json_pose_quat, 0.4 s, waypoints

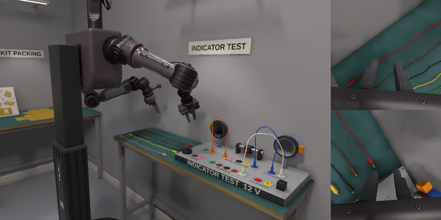R 510 -249 987, 49 16 -86, 81 -44 38, 27. L 492 33 998, 49 -14 -86, -60 -77 -22, 28. Base. Camera -498 -1105 1316, 67 72 -21, 73 -68 1
{"right": {"position": [0.510, -0.249, 0.987], "rotation": [0.068, 0.810, 0.523, 0.257], "gripper": 0.027}, "left": {"position": [0.492, 0.033, 0.998], "rotation": [0.024, -0.902, 0.340, -0.264], "gripper": 0.028}, "base": [0.000, 0.000, 0.000]}

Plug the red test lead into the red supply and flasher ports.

{"right": {"position": [0.515, -0.247, 0.938], "rotation": [0.220, 0.702, 0.650, 0.190]}, "left": {"position": [0.515, 0.108, 0.946], "rotation": [0.128, -0.847, 0.475, -0.201]}}
